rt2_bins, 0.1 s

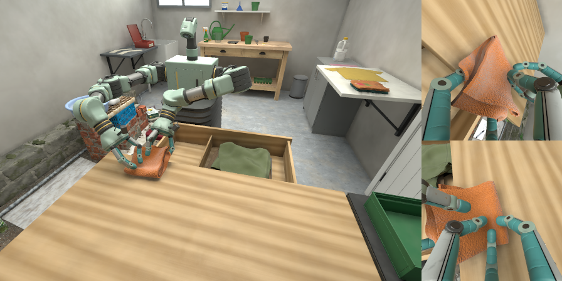R 691 -13 886, 13 63 -77, 77 -55 -32, 20, tips 0 -18 146, 15 9 147, -16 9 147. L 625 28 884, 75 -10 -66, 65 -8 75, 66, tips 0 41 147, 35 -21 147, -36 -21 147. Base. Camera 1144 382 1358, -80 -19 -57, -24 97 1

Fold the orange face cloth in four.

0 128 128 128 128 128 128 212 128 128 128 128 128 128 128 128 128 126 128 128 128 128 128 121 128 129 128 129 127 128 127 127 128 128 128 128
